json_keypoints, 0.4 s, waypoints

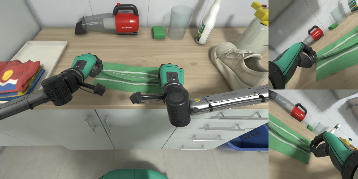R 465 -108 918, 52 -6 -85, 84 -9 53, 0, tips 17 46 122, 23 57 125, 6 55 124, -10 43 56, -22 42 51. L 516 148 918, 52 -10 -85, -83 14 -53, 0, tips 15 -44 122, 24 -55 125, 5 -54 124, -10 -43 56, -22 -42 51. Base. Head 0 46. Camera 131 0 1292, 60 0 -80, 0 -100 0
{"right": {"points": [402.5, -100.4, 1019.6, 457.0, -107.0, 912.5, 473.8, -108.8, 923.0], "thumb": [16.8, 45.6, 121.5], "index": [23.3, 57.2, 124.9], "middle": [5.7, 54.9, 123.6], "ring": [-10.0, 43.3, 55.7], "little": [-21.8, 41.8, 50.9]}, "left": {"points": [452.6, 160.2, 1019.2, 507.3, 149.5, 912.4, 523.9, 146.6, 923.1], "thumb": [15.2, -43.9, 122.1], "index": [23.5, -55.4, 124.8], "middle": [5.4, -54.0, 123.5], "ring": [-10.2, -43.0, 56.2], "little": [-21.9, -41.5, 51.2]}, "base": [0.0, 0.0, 0.000], "head": [0.001, 0.801]}

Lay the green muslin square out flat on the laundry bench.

{"right": {"points": [404.7, -101.4, 1013.4, 459.1, -107.9, 906.1, 476.0, -109.8, 916.7], "thumb": [17.5, 56.0, 117.2], "index": [21.8, 48.9, 121.9], "middle": [5.5, 49.7, 121.1], "ring": [-10.1, 43.6, 55.5], "little": [-21.3, 41.5, 51.4]}, "left": {"points": [454.9, 159.5, 1013.5, 509.6, 148.8, 906.7, 526.2, 145.9, 917.4], "thumb": [17.4, -55.7, 116.8], "index": [21.8, -48.2, 122.3], "middle": [5.8, -48.7, 121.2], "ring": [-10.7, -42.6, 55.7], "little": [-21.5, -41.5, 51.2]}}
